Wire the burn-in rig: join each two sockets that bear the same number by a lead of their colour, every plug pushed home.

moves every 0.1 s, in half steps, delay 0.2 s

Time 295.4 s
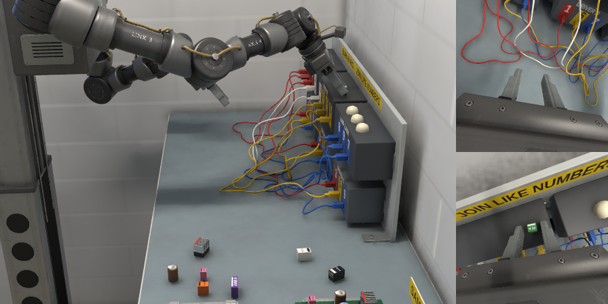C524 R575636658559581496492500400032e485602611 L496663714562578496506490401037e398655742

hold
hold
hold
R500500500500500500496
R500500500500500500505
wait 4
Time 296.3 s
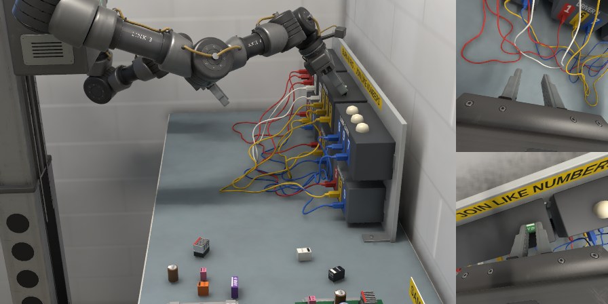C524 R575636658559581496492500400014e485602611 L496663714562578496506490401037e398655742

hold
hold
R500500498
hold
R502500498
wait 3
R498480500
R496458500
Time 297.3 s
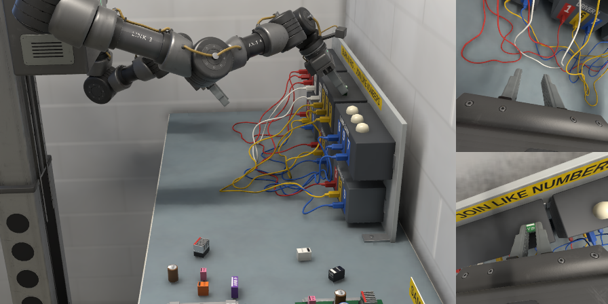C524 R575636657559581496492500400014e485601611 L496663714562578496506490401037e398655742

R492444496
R482448491500500496500
R457466475498504488500
R433490458497506482500
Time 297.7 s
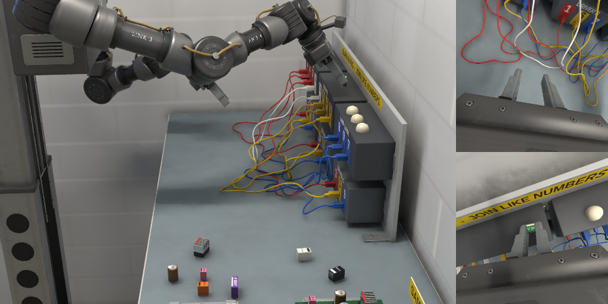C524 R573627657560580496493500400014e485601611 L496663714562578496506490401037e398655742

R414506446497508478500
R406512441497510476500
R402516441495510474500
R402518443495508474500
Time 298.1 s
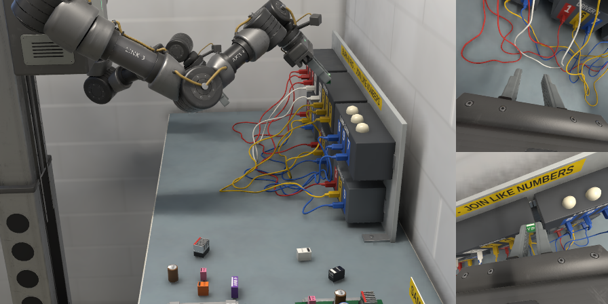C524 R558626647571570491488500401014e476619599 L496663714562578496506490401037e398655742

R404522443495506478500e457542409
R406530443498506484500
R412544442500500496500
R416558442500496508500
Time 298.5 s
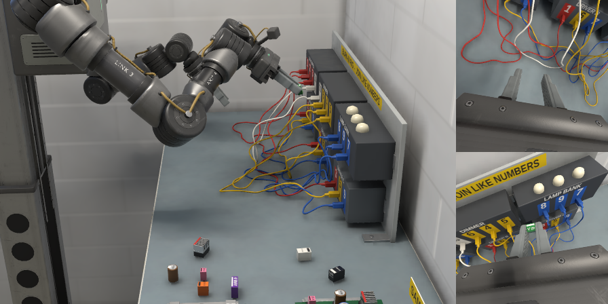C524 R538630636580558486483500401014e467629581 L496663714562578496506490401037e398655742

R420566442502492516500
R420572442503490520500
R420574442503488520500
R422572442501488520500
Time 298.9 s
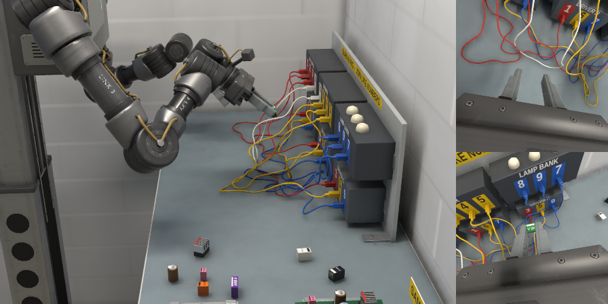C524 R522643624575565491488500401014e448641570 L496663714562578496506490401037e398655742

R422572442501488520500
R424572444501488520500
R432574446501490520500
R449574449498492516500
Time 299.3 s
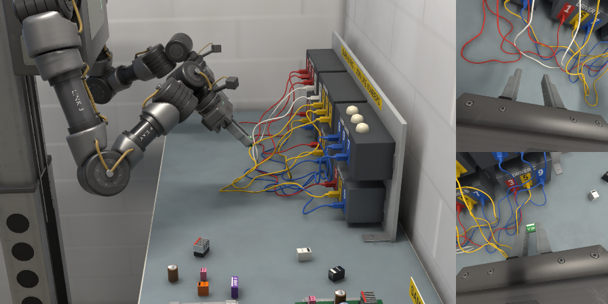C524 R506658612566575498497500400014e421651567 L496663714562578496506490401037e398655742

R485582454498494512500
R523586459
R545592465
R553586464
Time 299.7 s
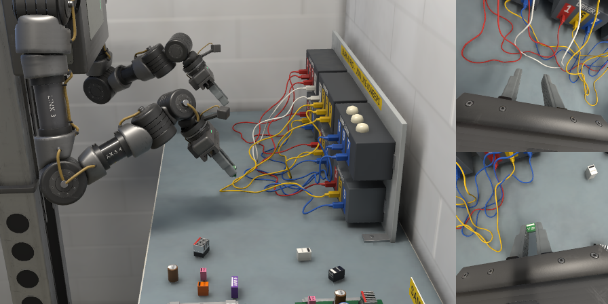C524 R501674604559581501501500400014e405654567 L496663714562578496506490401037e398655742

R547578475
R539562481
R532550485
R526542487
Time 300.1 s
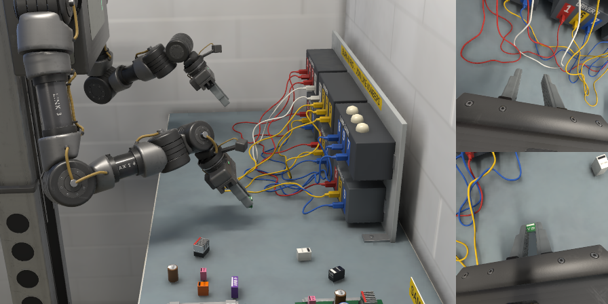C524 R511690597559581501502500400014e413649556 L496663714562578496506490401037e398655742

R518532491
R508524496
R502512498
hold
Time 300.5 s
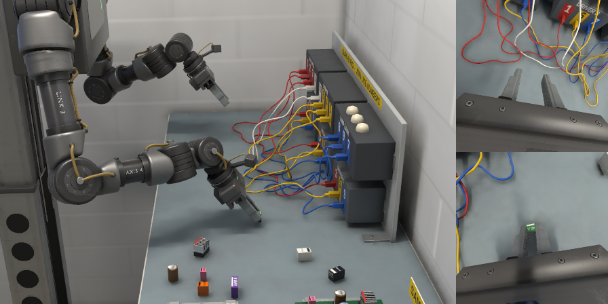C524 R515697595559581501502500400014e415649556 L496663714562578496506490401037e398655742

hold
hold
hold
R500500500500500500513
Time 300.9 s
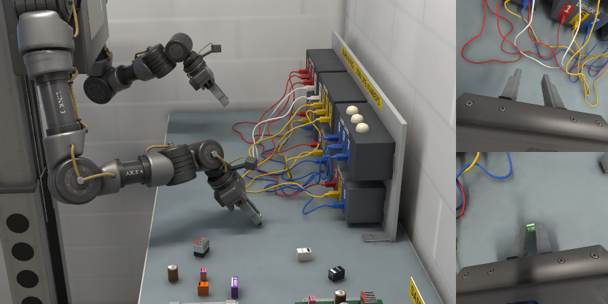C524 R515697595559581501502500400014e415649556 L496663714562578496506490401037e398655742

hold
hold
hold
hold
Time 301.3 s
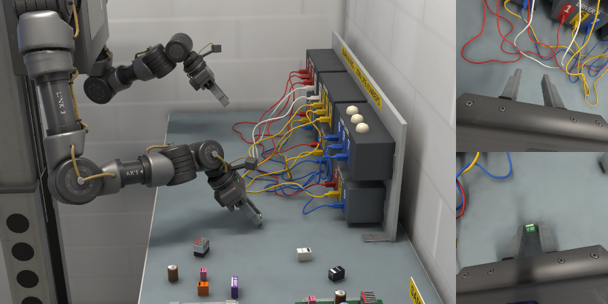C524 R515697595559581501502500400027e415649556 L496663714562578496506490401037e398655742

hold
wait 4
R490482500
R476462501
R462442499
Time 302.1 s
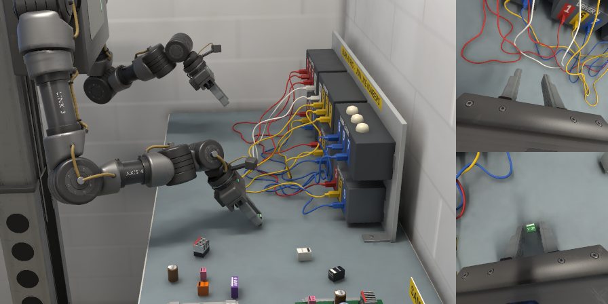C524 R515697595559581501502500400027e415649556 L496663714562578496506490401037e398655742

R452432501
R452428501500502502500
R456430501500506504500
R454438497500512504500
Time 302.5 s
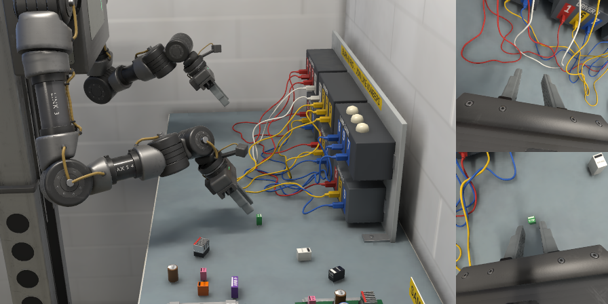C524 R507685595559581501502500400027e407650558 L496663714562578496506490401037e398655742

R446448496500516504500e456530635
R434448496498518496500e457506537
R420444496498516486500e460486437
R420450494497512482500e467478399
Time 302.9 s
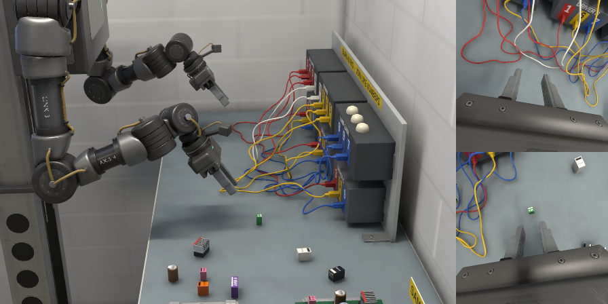C524 R497673595558582497493500400027e397656581 L496663714562578496506490401037e398655742

R432462494500508486500e474482435
R458480501500504492500e483490472
hold
R498500506
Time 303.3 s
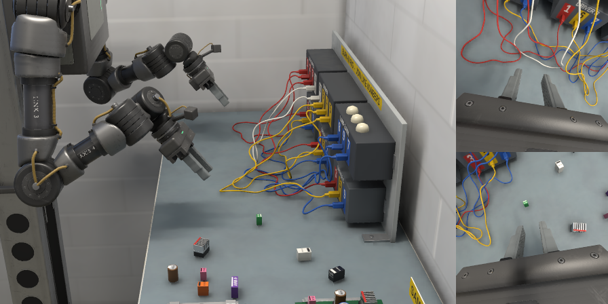C524 R482663594566575490486500401027e392653566 L496662713562578496506490401037e398655742

hold
hold
hold
hold
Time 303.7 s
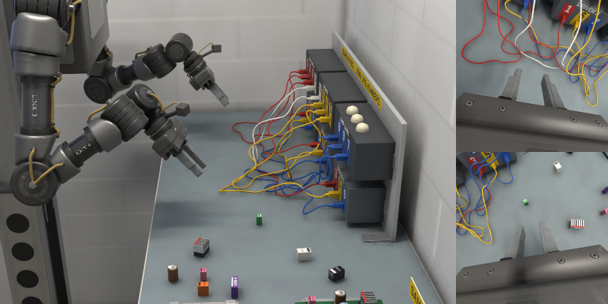C524 R481663595566575490486500401027e392653566 L496663714562578496506490401037e398655742

hold
hold
hold
hold
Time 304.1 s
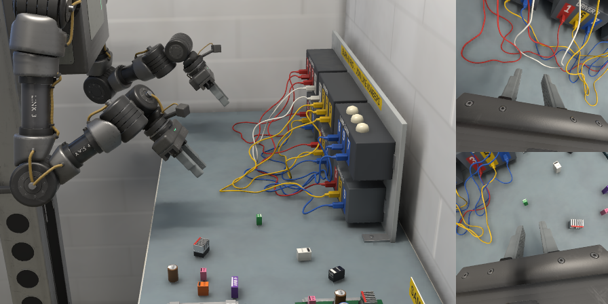C524 R481663595566575490486500401027e392653566 L496663714562578496506490401037e398655742

hold
hold
hold
hold
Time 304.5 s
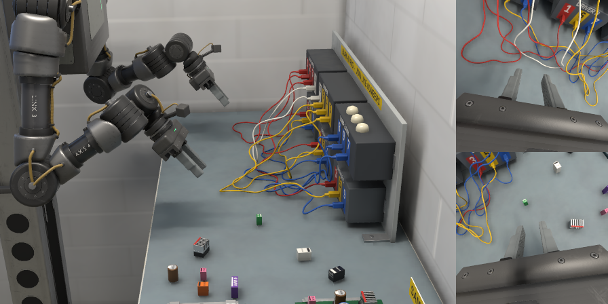C524 R481663594566575490486500401027e392653566 L496663714562578496506490401037e398655742

hold
hold
hold
hold
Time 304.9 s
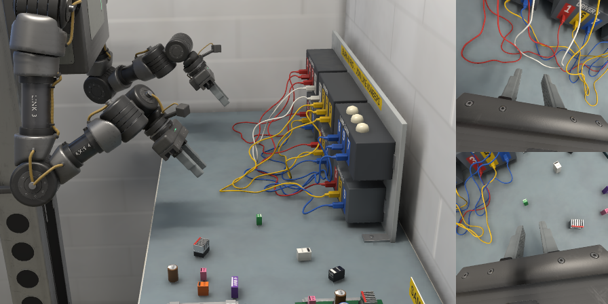C524 R481663595566575490486500401027e392653566 L496663714562578496506490401037e398655742

done
